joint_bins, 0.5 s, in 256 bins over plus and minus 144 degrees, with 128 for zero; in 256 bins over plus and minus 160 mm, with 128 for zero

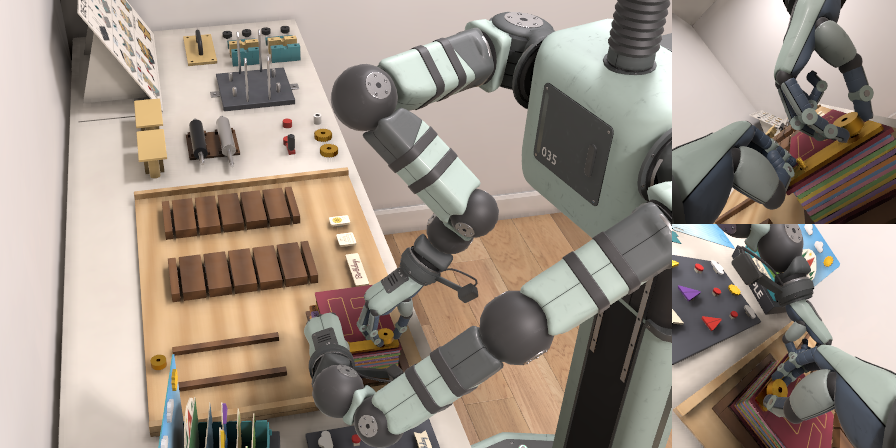R joints 97 -5 49 126 84 42 59, 365 -72 86, 0 0 -100, 99 -17 0, 17, tips 12 24 104, 20 53 105, 5 56 105, -9 36 47. L joints 65 -5 28 28 -63 -47 -51, 435 -112 72, -34 -50 -80, 7 83 -55, 0, tips 18 -37 68, 14 -44 106, 5 -36 63, -8 -34 56. Torso joints 815. Base. Camera 905 812 1087, -36 -71 -60, -89 45 1

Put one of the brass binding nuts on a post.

130 125 127 127 126 125 132 69 128 119 130 128 132 129 128 137 131 128 128 128 128 128 128 128 128 128 128 0 128 128 128 129 132 127 128 128 128 128 128 128 129 128 128 128
